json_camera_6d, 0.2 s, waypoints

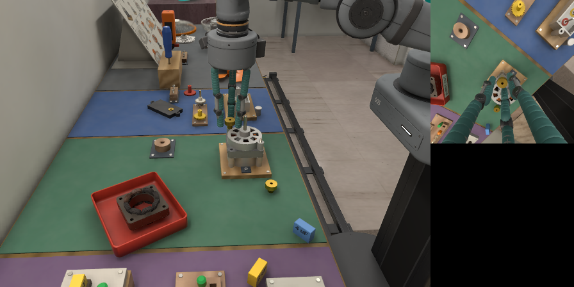R 35 -58 778, 0 83 56, 14 -56 82, 32. Base. Camera 489, -1 -83 -56
{"arm": {"position": [0.035, -0.058, 0.778], "rotation": [-0.990, -0.077, 0.115, 0.138, -0.557, 0.819], "gripper": 0.032}, "base": [0.000, 0.000, 0.000]}

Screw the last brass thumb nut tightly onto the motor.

{"arm": {"position": [0.035, -0.075, 0.767], "rotation": [-0.994, -0.063, 0.093, 0.112, -0.559, 0.822], "gripper": 0.035}, "base": [0.000, 0.000, 0.000]}
